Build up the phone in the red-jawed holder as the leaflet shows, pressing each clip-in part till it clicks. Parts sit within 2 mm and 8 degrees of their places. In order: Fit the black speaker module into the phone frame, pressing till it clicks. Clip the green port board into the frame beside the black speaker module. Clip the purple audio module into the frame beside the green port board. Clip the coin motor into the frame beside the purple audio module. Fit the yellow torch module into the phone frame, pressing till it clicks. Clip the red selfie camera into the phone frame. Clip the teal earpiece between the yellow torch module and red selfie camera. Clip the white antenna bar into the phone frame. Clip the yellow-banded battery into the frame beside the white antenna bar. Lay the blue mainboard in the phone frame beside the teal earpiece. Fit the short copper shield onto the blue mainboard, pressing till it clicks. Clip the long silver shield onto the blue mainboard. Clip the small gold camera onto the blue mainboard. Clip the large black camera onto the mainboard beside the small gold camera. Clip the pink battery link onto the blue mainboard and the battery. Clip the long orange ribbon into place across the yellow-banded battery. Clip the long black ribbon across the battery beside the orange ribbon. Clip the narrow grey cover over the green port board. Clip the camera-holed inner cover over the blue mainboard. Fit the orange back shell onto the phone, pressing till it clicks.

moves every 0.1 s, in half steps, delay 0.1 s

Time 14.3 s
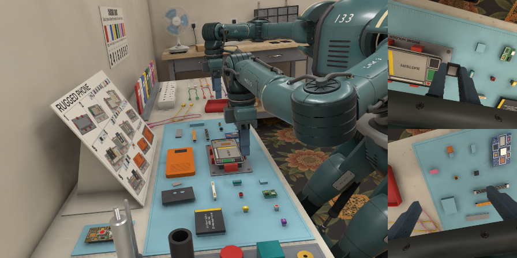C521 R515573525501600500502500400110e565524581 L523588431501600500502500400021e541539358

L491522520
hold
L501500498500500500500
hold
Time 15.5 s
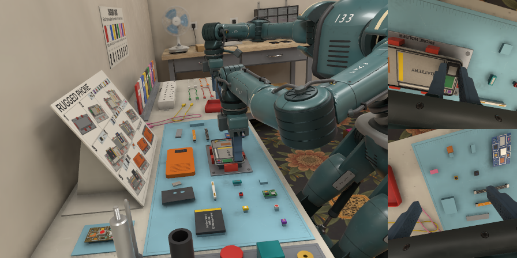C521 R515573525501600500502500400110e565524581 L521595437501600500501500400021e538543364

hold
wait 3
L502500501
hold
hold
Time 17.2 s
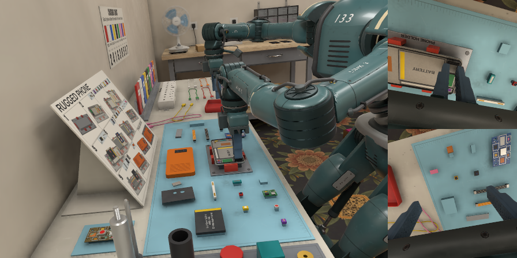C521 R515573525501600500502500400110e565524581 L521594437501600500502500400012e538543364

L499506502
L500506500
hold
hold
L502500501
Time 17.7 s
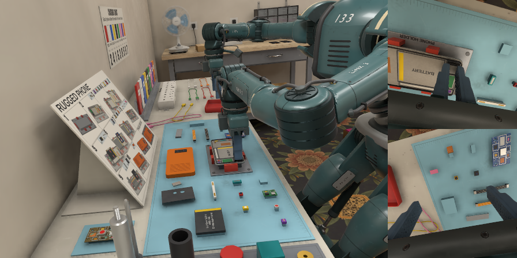C521 R515573525501600500502500400110e565524581 L521595437501600500502500400011e538543364

L502496501500500500514
hold
L500496500
hold
hold
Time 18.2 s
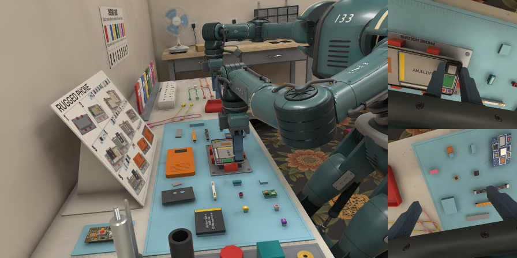C521 R515573525501600500502500400110e565524581 L521594437501600500501500400025e538543364

L498506499
L498512499500500500494
hold
hold
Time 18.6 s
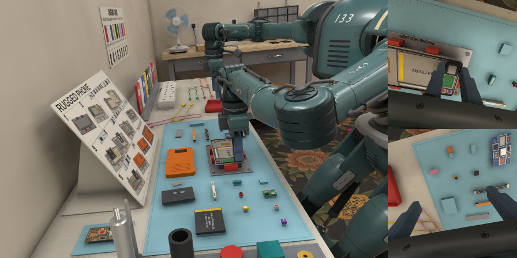C521 R515573525501600500502500400110e565524581 L521595437501600500502500400023e538543364

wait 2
L500498500
hold
L500494500
L500490500
L502490501
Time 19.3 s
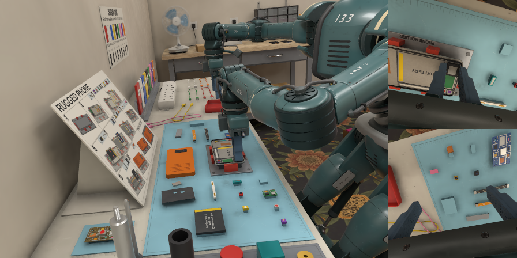C521 R515573525501600500502500400110e565524581 L521594437501600500501500400021e538543364

L500492500
hold
hold
hold
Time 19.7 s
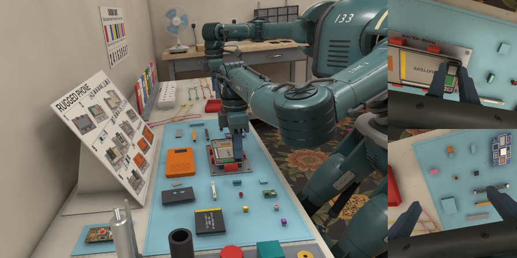C521 R515573525501600500502500400110e565524581 L521593437501600500501500400021e538542364

L500504500
L498508499
L498510499
L500508500
L500506500
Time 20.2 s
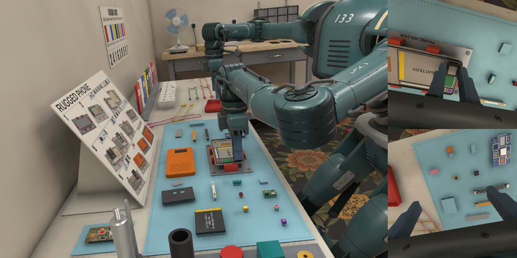C521 R515573525501600500502500400110e565524581 L521595437501600500501500400021e538543364

L500504500500500500504
hold
hold
hold
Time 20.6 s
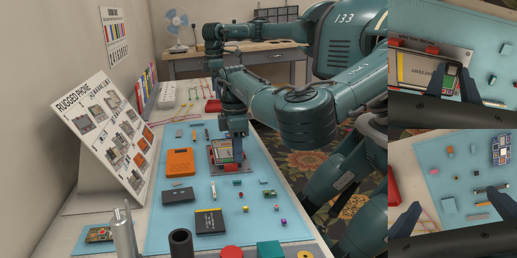C521 R515573525501600500502500400110e565524581 L521595437501600500501500400025e538544364

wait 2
L500494500
L500488500500500500487
L500490500
hold
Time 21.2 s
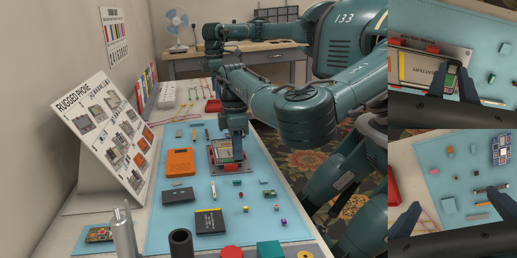C521 R515573525501600500502500400110e565524581 L521594437501600500501500400020e538543364

hold
hold
L500502500
L502504501502500501500
L502508501
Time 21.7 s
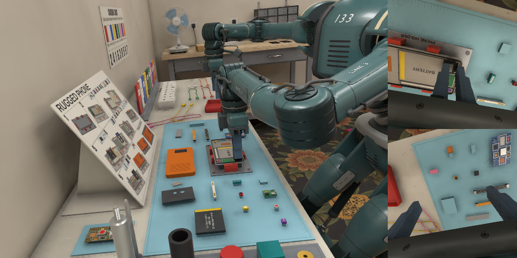C521 R515573525501600500502500400110e565524581 L521594437501600500501500400012e538543364

L500508500
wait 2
L500502500
L500498500498500499513
hold
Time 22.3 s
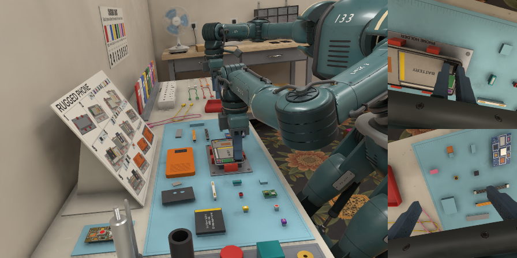C521 R515573525501600500502500400110e565524581 L521594437501600500501500400017e538543364

L500498500
hold
L500500500
L500506500
L500510500500500500494
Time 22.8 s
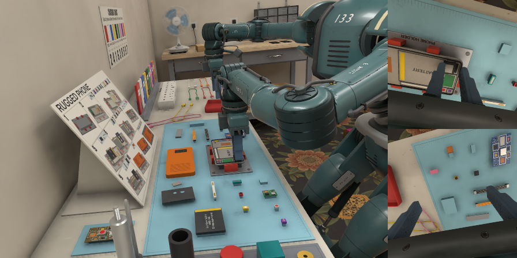C521 R515573525501600500502500400110e565524581 L521594437501600500501500400025e538543364

L500510500
L500510500500500500500
hold
hold
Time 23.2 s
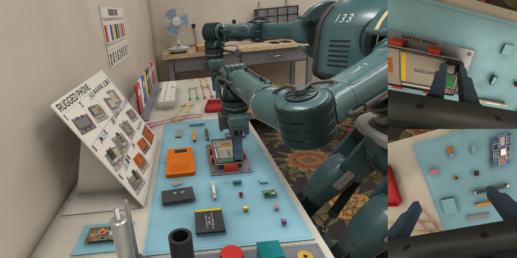C521 R515573525501600500502500400110e565524581 L521594437500600501501501400019e538543364

L501508496
L501504496
L501502496e498490499
L501500496e498490499
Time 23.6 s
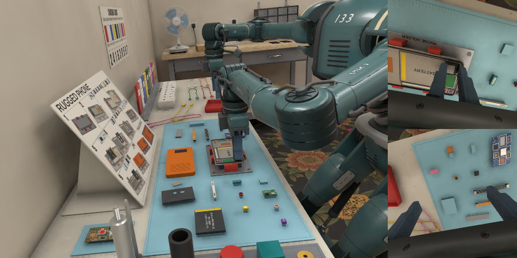C521 R515573525501600500502500400110e565524581 L521594437500600501501501400019e538543364

L501496498
L500492500
hold
hold
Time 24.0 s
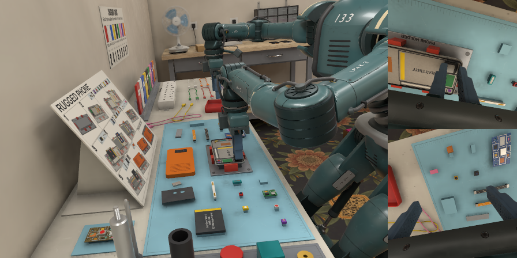C521 R515573525501600500502500400110e565524581 L521593437500600500501500400019e538542364

hold
L499506502500498500507
L500510506
L501510504500498500500
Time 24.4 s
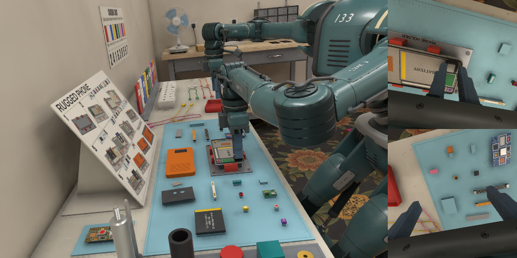C521 R515573525501600500502500400110e565524581 L521594437500600500502500400024e538542364

L501508503
hold
hold
L498500499500500500493
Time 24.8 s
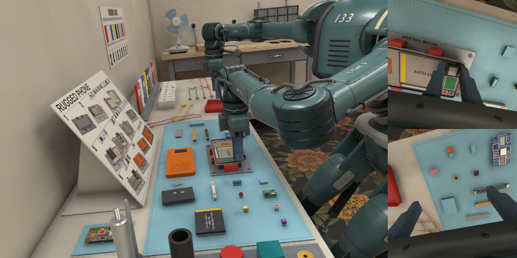C521 R515573525501600500502500400110e565524581 L521595438500600500503500400026e538543365

hold
hold
hold
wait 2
L501496498
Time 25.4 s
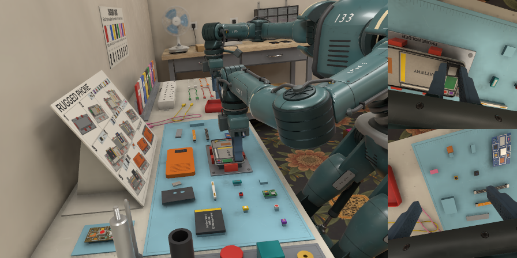C521 R515573525501600500502500400110e565524581 L521595438500600500503500400021e538543365

L501492496500502500500
L499488496
L499488496500502500500
L499492497
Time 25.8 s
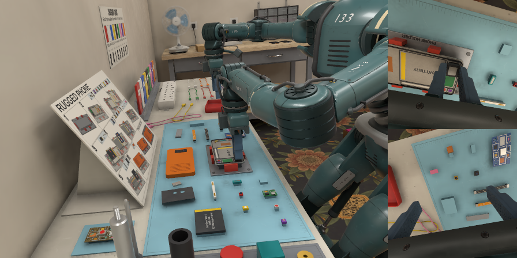C521 R515573525501600500502500400110e565524581 L521593437500600500502500400021e538542364

hold
hold
hold
L500506500
L500510500
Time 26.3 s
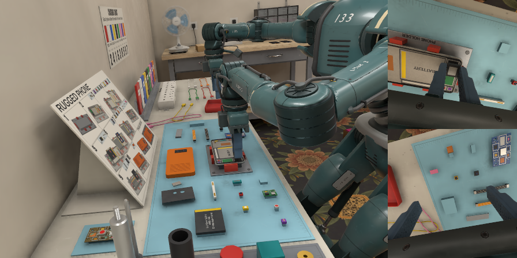C521 R515573525501600500502500400110e565524581 L521593437500600500501500400021e538542364

L500512500
L500510500
L502506501
L500502500500500500504
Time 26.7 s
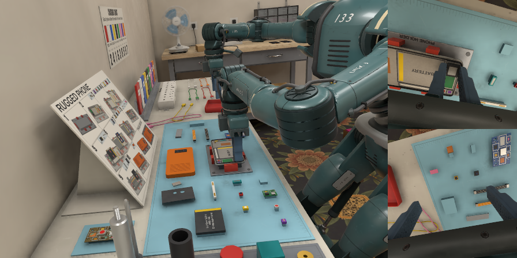C521 R515573525501600500502500400110e565524581 L521595437500600500501500400021e538543364

L500502500
hold
hold
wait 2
L500490500
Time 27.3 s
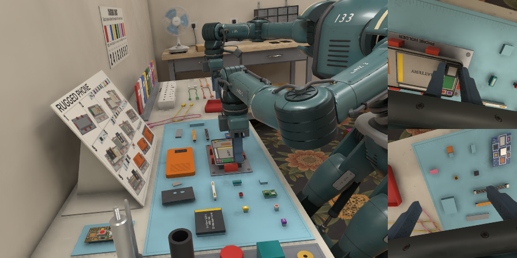C521 R515573525501600500502500400110e565524581 L521596437500600500501500400025e539543364

L500482500500500500487
L500486500
hold
hold
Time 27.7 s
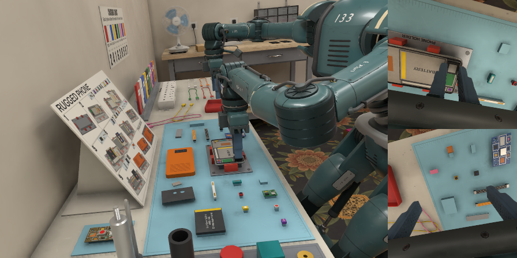C521 R515573525501600500502500400110e565524581 L521593437500600500501500400012e538542364

hold
L500506500
L500510500
L500510500
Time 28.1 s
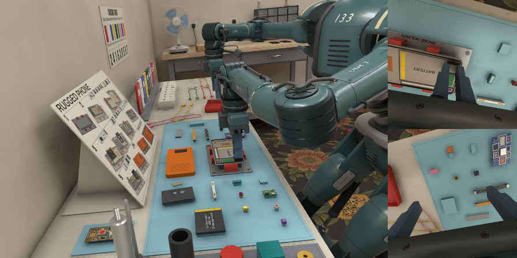C521 R515573525501600500502500400110e565524581 L521594437500600500501500400012e538542364

L500508500
L500506500
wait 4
L497506501
hold
hold
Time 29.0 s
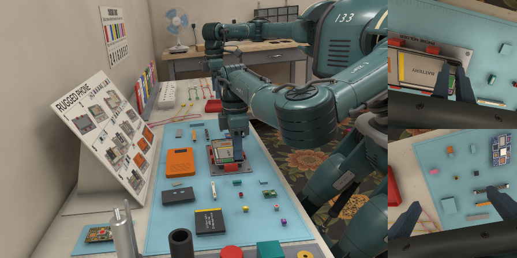C521 R515573525501600500502500400110e565524581 L521595437501600500501500400012e538543364

L498504499
L497502501
hold
hold
L498502499
hold
L500504500
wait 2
L500498500
L502492501
hold
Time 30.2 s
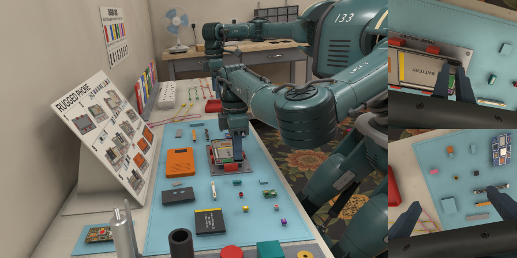C521 R515573525501600500502500400110e565524581 L521594437500600500501500400012e538543364

hold
L500502500
L501504498
L501504498
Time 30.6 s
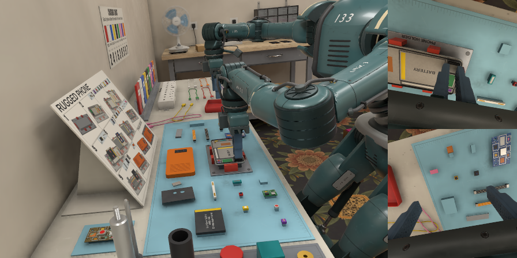C521 R515573525501600500502500400110e565524581 L521594437500600500501500400012e538542364

L500504500
L497504501
hold
L498504499
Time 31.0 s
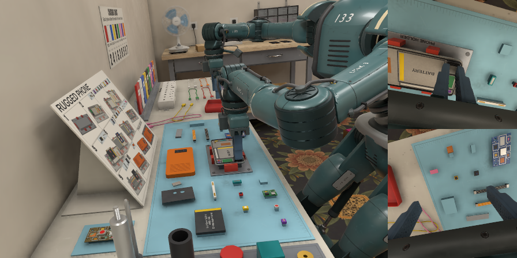C521 R515573525501600500502500400110e565524581 L521595437500600500501500400012e538543364

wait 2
L500498500
L500490500500500500513
L502490501
hold
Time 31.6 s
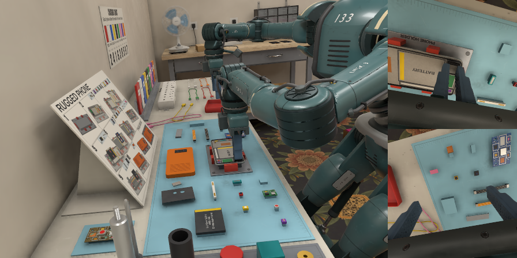C521 R515573525501600500502500400110e565524581 L521593437500600500501500400018e538542364

hold
hold
L500508500
L500516500500500500494
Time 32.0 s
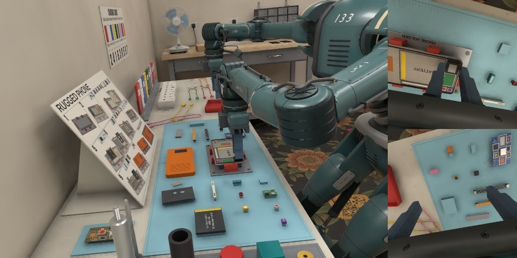C521 R515573525501600500502500400110e565524581 L521593437500600500501500400025e538543364

L500514500
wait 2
L500502500
L500500500
L500498500
L500496500
L500492500
